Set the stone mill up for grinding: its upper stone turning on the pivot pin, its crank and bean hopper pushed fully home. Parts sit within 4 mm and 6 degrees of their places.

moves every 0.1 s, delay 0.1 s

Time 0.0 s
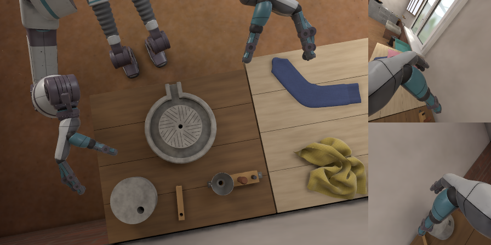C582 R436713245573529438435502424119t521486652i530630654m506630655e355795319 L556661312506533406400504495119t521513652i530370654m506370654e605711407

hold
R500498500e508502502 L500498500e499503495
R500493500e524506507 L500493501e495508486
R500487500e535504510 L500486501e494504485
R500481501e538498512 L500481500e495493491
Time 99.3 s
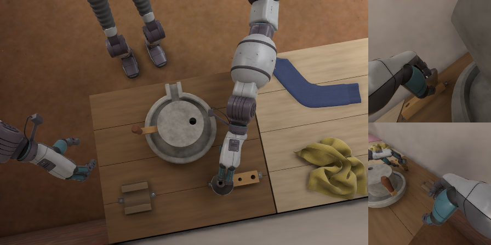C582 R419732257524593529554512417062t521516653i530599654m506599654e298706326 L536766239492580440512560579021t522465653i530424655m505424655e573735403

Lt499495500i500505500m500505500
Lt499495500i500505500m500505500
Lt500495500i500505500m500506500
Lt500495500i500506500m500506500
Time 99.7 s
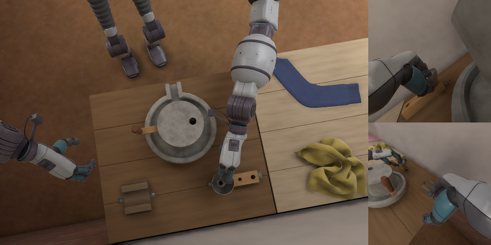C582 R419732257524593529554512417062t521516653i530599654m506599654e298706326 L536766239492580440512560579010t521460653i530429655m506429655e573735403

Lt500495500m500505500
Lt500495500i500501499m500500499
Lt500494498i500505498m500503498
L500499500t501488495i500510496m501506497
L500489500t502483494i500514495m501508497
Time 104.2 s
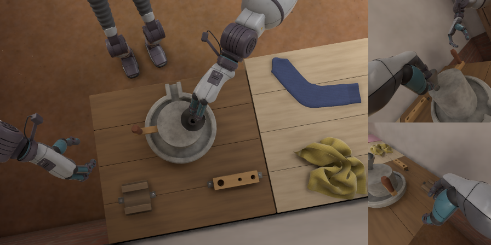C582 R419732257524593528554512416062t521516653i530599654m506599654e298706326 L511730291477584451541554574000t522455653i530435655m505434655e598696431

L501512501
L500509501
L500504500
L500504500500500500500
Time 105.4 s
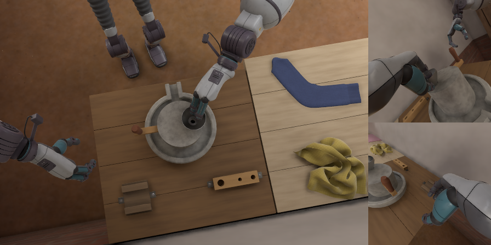C582 R419732257524593529554512417062t521516653i530599654m506599654e298706326 L512734292475582448540558571003t522457653i530434655m505433655e597700434

L500498501t500501500i500499500m500499500
L503489507t500505500i500495500m500495500
L508480513t500509500i500485500m500489499
L518477517t500510500m500487499
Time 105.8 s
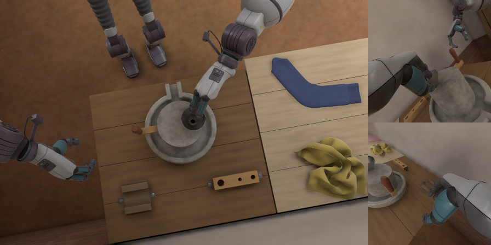C582 R419732257524593529554512417062t521516653i530599654m506599654e298706326 L512732293475582448540558572010t522460653i530430655m505429655e598698435

L525481518t500510500i500488499m501488499
L530488515t500509500i500492499m501491500
L531496511t500505500i500495500
L531499509t500501500
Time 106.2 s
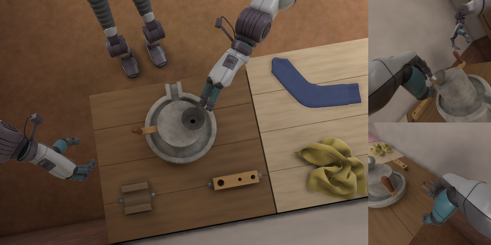C582 R419732257524593529554512417062t521516653i530599654m506599654e298706326 L523725300476582448540558571037t522472653i530414654m506414654e601685445

L529499508
L526499508
L523500507
L522500507
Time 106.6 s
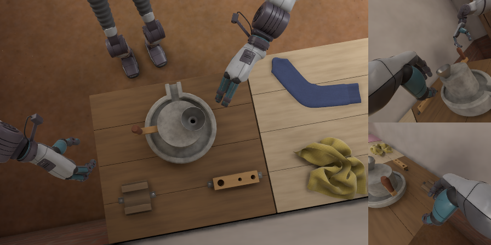C582 R419732257524593529554512417062t521516653i530599654m506599654e298706326 L535724304475582448540558571039t522472653i530413655m506413654e602674452

L523499507
L529499508
L535499510
L541499512
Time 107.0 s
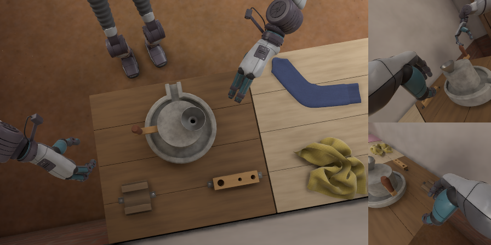C582 R419732257524593529554512417062t521516653i530599654m506599654e298706326 L543724306475582448540558571039t522472653i530413655m506413654e601673458

L543498514
L542498513
L535498510
L524499507
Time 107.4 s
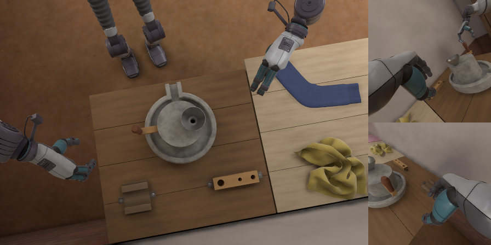C582 R419732257524593529554512417062t521516653i530599654m506599654e298706326 L561723312475582448540558571039t522472653i530413655m506413654e599669466

L512500504
hold
hold
hold
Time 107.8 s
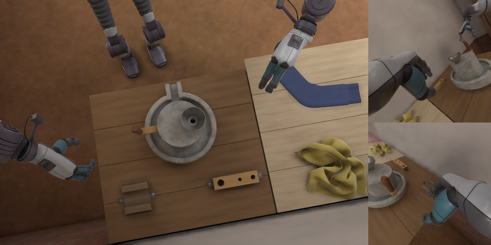C582 R419732257524593529554512416062t521516653i530599654m506599654e298706326 L567723314475582448540558571039t522472653i530413655m506413654e599667468

hold
hold
hold
hold
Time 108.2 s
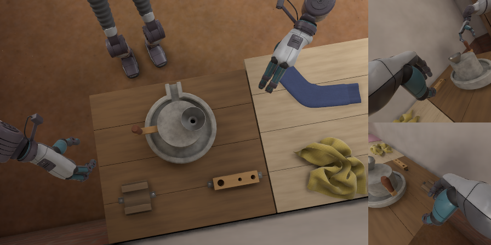C582 R419732257524593529554512417062t521516653i530599654m506599654e298706326 L567723314475582448540558571039t522472653i530413655m506413654e599667468

hold
hold
hold
hold
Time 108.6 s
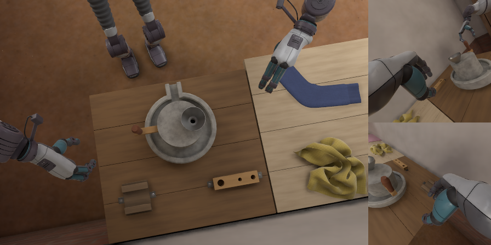C582 R419732257524593529554512417062t521516653i530599654m506599654e298706326 L567723314475582448540558571039t522472653i530413655m506413654e599667468

done
